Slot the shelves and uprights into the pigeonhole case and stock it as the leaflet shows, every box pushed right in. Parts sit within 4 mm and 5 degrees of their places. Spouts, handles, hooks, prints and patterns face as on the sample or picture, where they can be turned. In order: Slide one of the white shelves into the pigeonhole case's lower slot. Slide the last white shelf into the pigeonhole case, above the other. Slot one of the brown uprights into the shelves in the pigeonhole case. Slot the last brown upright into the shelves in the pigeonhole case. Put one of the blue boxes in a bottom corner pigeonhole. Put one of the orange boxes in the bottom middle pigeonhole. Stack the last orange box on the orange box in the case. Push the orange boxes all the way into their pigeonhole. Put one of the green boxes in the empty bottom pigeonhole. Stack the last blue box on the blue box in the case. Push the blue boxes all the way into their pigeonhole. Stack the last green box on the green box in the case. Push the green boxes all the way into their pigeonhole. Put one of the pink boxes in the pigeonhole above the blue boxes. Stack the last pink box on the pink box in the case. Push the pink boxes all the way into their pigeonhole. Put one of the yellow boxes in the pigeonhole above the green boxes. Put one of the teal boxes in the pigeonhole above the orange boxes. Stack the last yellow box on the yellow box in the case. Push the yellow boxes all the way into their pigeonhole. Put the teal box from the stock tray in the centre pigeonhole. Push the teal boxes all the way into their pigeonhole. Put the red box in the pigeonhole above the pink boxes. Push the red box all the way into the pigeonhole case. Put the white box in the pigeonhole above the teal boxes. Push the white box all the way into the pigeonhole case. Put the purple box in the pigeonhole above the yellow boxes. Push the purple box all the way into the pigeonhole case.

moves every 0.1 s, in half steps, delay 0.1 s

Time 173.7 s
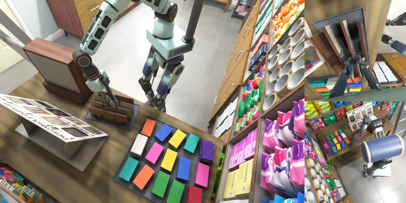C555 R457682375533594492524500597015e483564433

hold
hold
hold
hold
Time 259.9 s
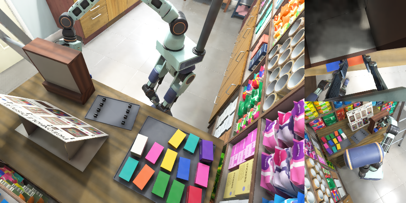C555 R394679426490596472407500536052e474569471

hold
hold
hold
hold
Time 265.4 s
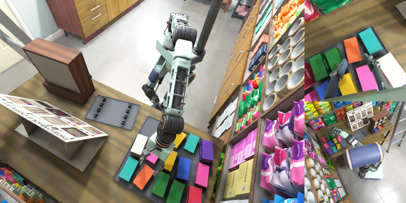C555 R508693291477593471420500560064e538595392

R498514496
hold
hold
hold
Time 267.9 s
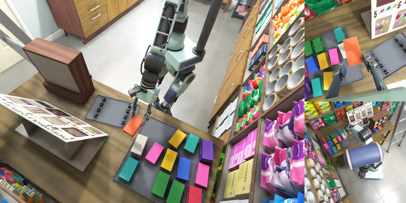C555 R493665342480593468415500553052e532548429

R460494602
R456496601503496499500
R456496601
R454496600500496500500
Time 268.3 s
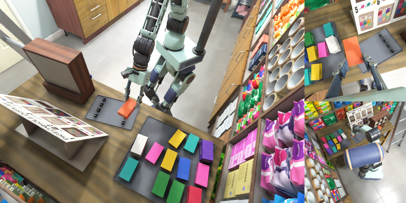C555 R484663364481593468414500551052e528541445

R451498601500496500500
R448500599502496501500
R448502599503496499500
R446502598503496499500
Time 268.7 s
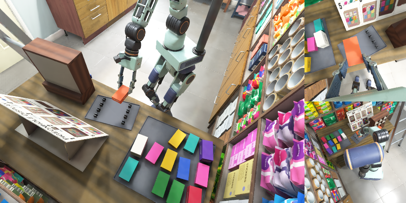C555 R474663386482593467412500548052e526537458

R443502596502496501500
R440504597502496501500
R439504594502496501500
R437504593500496500500
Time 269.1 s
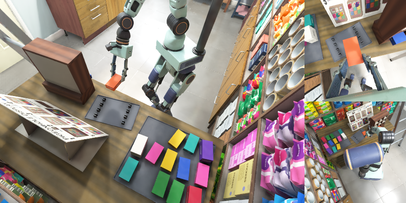C555 R462663407483593467411500546052e524536467

R434506591500496500500
R431506588502496501500
R430506587502496501500
R426508585502496501500
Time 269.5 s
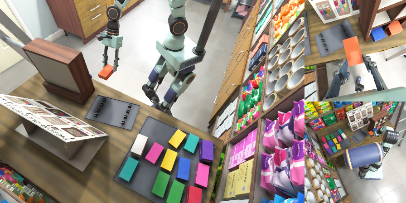C555 R447664426485593466410501543052e518537474

R424508581502496501500
R421508574502496501500
R417508572502496501500
R411510567500496500500
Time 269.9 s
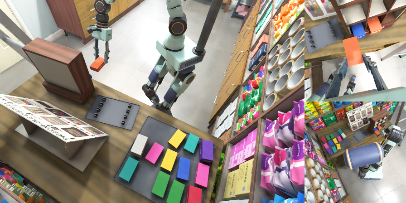C555 R431666443486593466408501540052e507542480

R404510558500496500500
R403510537
R408510516501498503500
R431506493501498503500
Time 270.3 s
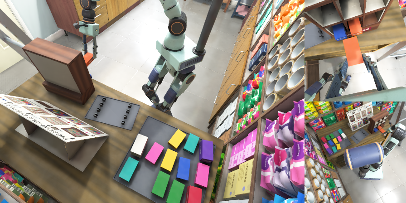C555 R411669454488593465407502537052e493551485

R460502477
R486500480
R497500494
hold
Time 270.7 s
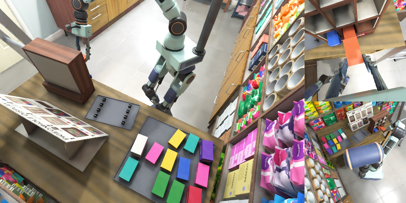C555 R403670451488593465407501536052e486557484

R500498500
hold
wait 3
R495500488
R492502474
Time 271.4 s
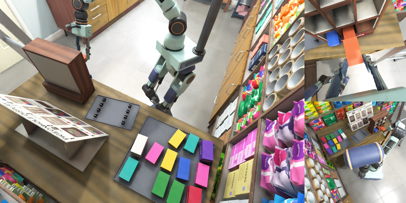C555 R403669452487593465407501536052e486556484

R485504457
R481504445
R477502439
R476500440
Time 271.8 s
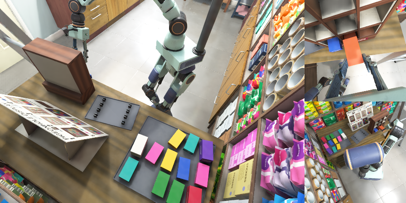C555 R400670443487593465407501536052e483559479

R478500441
R479502444
R484504456
R489506471
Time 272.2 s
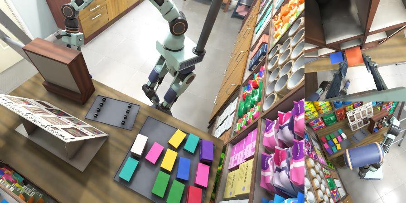C555 R395670430487593466407501536052e479563473

R495508485
R498510496
hold
R502500501498500499500
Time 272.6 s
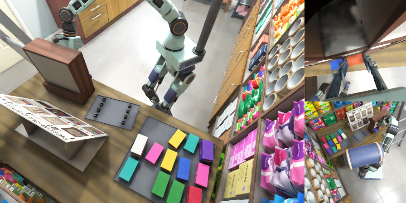C555 R393672426487593466407501536052e478565470

hold
R500500500
R500500500500500500510
hold
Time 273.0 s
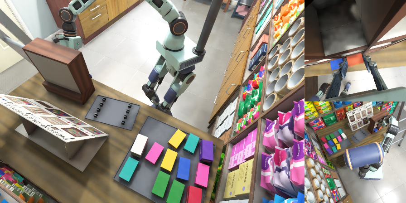C555 R393672427488593465407501536052e477565471

hold
hold
hold
hold
R503508511
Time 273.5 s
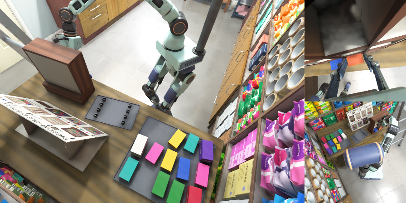C555 R393672427488593465407501536062e477565471

R508518523
R514528536
R516532541
R512522532502500501500
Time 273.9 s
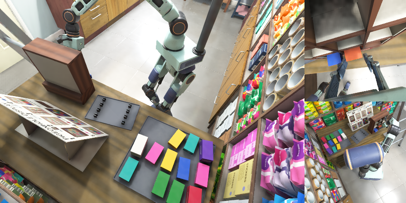C555 R396677432488593465407501536062e477565473

R506512517
hold
hold
R500500500500500500468
Re501500494
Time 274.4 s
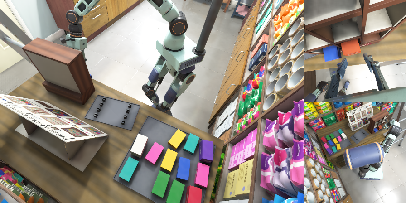C555 R397679435487593466407501536062e478565476

hold
hold
hold
hold
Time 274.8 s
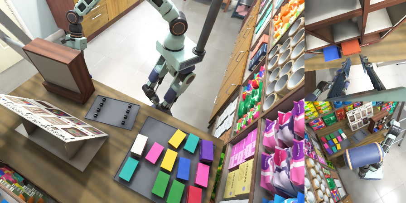C555 R397679435487593466407501536030e478565475

R499500497
R495500488
R492500477
R488500468
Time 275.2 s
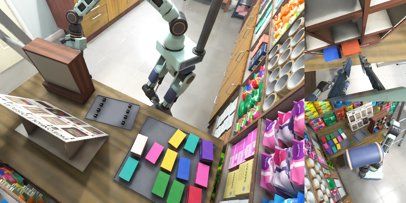C555 R396679434487593466407501536030e478565474

R486500464
R490500473
R496500486
hold
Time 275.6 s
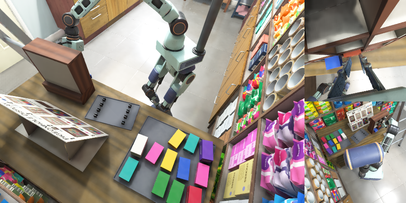C555 R394679428487593466407501536030e476568471

hold
R505500515500500500537
R517500531
R547498538
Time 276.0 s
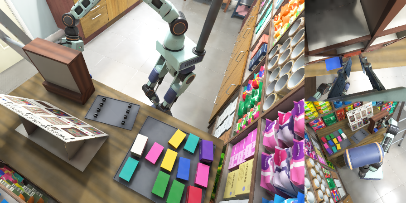C555 R394679428487593466407501536030e476567471

R580496530
R599492504
R604492479
R601494456504500498500
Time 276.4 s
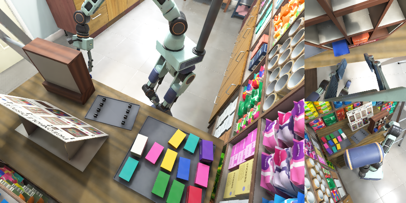C555 R409678434487593466407500537067e485557476

R597494447
R592494440504500498500
R590494436
R586496430502500497500
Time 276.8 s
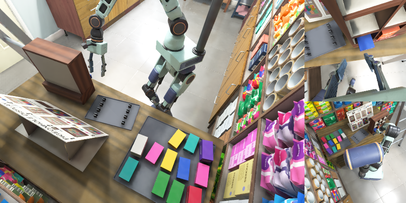C555 R430676423487594468407500537067e497548471

R586496427504500498500
R582496425504500498500
R579496423
R577496422501500498500
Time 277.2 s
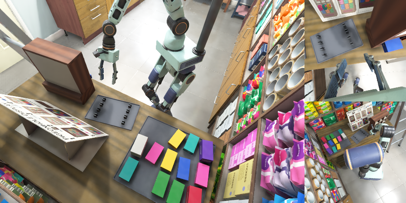C555 R449675407488595470407500537067e506544462

R576496419501500498500
R575498416501500498500
R573498417501500498500
R572498414
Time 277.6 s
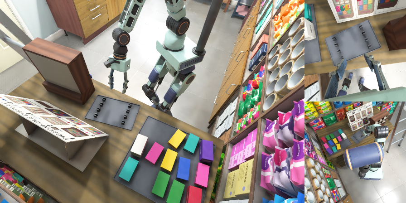C555 R465675390488595471407500538067e514542453

R570498413
R571498412e542508446
R570498411
R568500410497500501500
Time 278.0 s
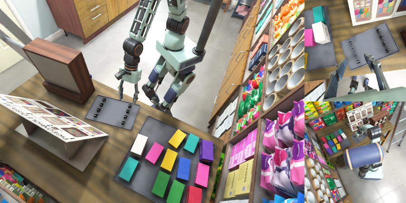C555 R480675371489595472407500538067e523544442

R565502410497502501500
R563500410
R564500408497500501500
R562502409495500501500
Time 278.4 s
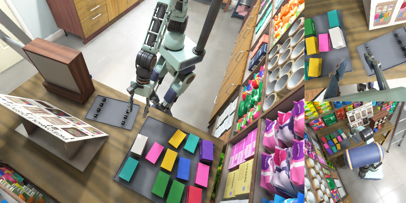C555 R494675352488595471408500539067e531548430

R561502406495500501500
R559504405495500501500
R556504406
R555504405497500501500
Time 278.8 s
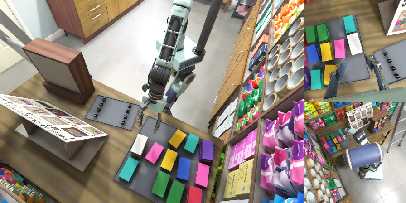C555 R507675331487594469408500539067e539555419

R556506403495500501500
R553508404
R550508404
R547512402497500501500
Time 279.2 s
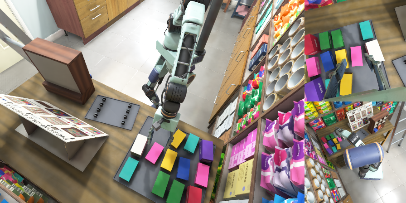C555 R519677310486593467408500539067e546566408

R542516411
R529516434497500501500
R516514456
R506506478
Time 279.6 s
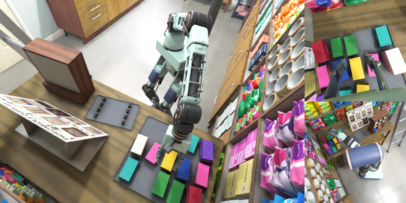C555 R528680292485593467408499539067e549583397

hold
hold
hold
hold
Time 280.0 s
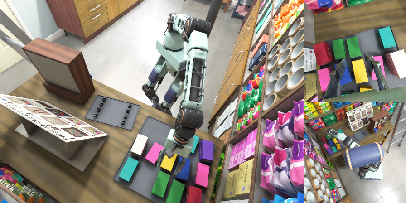C555 R528681289485593466408500539067e549586395

hold
hold
R495516493500500500497
R492532486
R490548481
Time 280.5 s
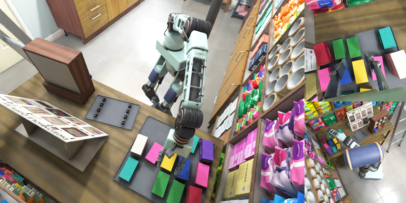C555 R528682289485593466408500539065e549587395

R491552479497500501500
R491554479
R492548482
R494530487
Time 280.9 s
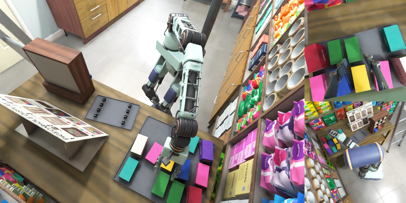C555 R526693285485593466408500539064e547598391

R497512494
hold
R500500500
hold
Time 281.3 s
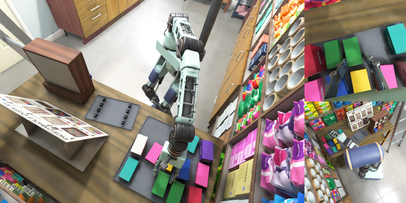C555 R525697283485593465408500539064e546603390

R500500500500500500486
hold
hold
hold
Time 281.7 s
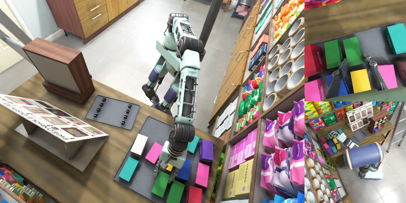C555 R525697283485593465408500539053e546603390

hold
hold
R500484500
R500464504
R496440523
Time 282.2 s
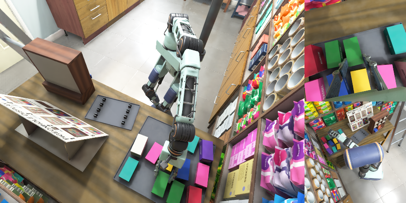C555 R525695283485593465408500539052e546602390

R489432547
R480436571e506388545
R471452592e502388557
R466466603e493398561
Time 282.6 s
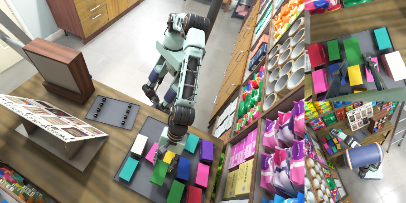C555 R522682294485592465408500539052e547583397

R465472605e488410562
R464476604503500499500e483422562
R462478603e480430562
R459480603e478438563
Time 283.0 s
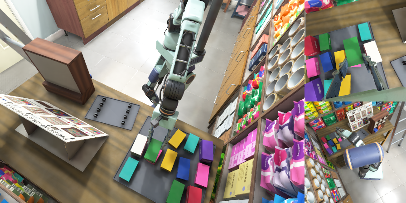C555 R515675317485592464408500539052e545563411

R459482603e478444563
R458484602e477450565
R456484601e474456566
R454486600503498499500e474462566
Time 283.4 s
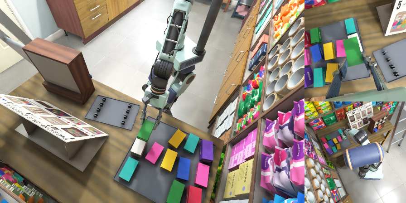C555 R506671339485592465408500539052e540550425

R452488599e474466566
R451490598
R450490600
R449490597
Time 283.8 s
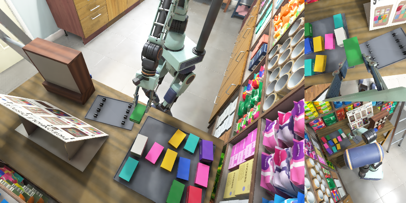C555 R496668361486593465408500538052e534542440

R446492598
R445494595
R443494596
R441496595
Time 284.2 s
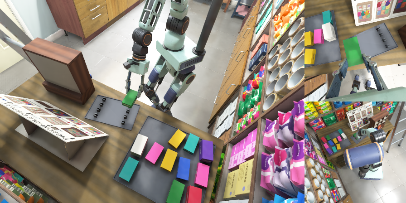C555 R485666382486593465408501538052e530537454

R439496594
R437498593502498501500
R436498592
R435500590
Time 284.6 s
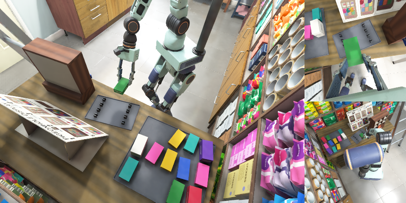C555 R472665402487593465407501538052e528536464

R433502589
R431502588
R428504586
R427504583
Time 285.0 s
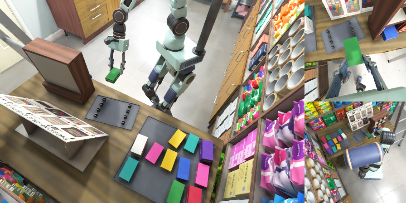C555 R457666422487593465407501537052e523536469

R424506581
R421506577
R418508575502500501500
R416510570
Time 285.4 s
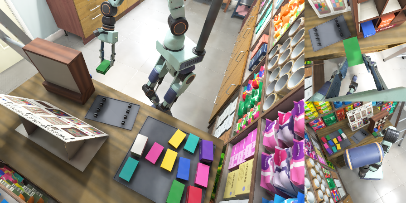C555 R440667439487593465407501537052e513539473

R413510568
R409512563
R407514557
R402516550
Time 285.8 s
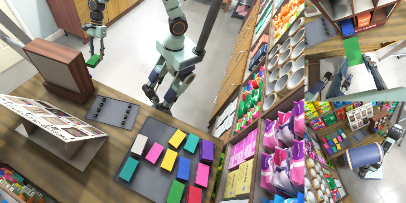C555 R421670453487593465407501537052e500546477

R398516541499500502500
R396518525
R395520511501500503500
R399518484
